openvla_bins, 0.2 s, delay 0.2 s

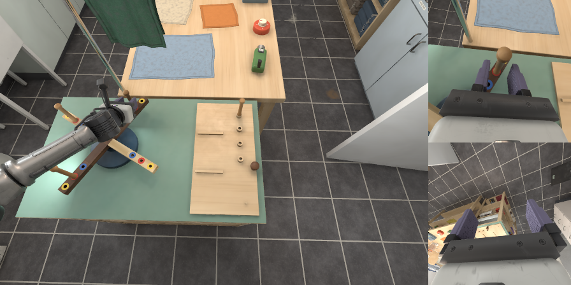R 603 290 155, 12 34 93, -24 92 -31, 94. L -312 -143 726, 7 -55 83, 100 8 -3, 36. Base. Head 2 66. Camera 738, 0 -41 -91

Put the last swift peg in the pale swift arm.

128 128 128 128 128 128 255 160 136 120 126 133 140 106 128 128 128 128 128
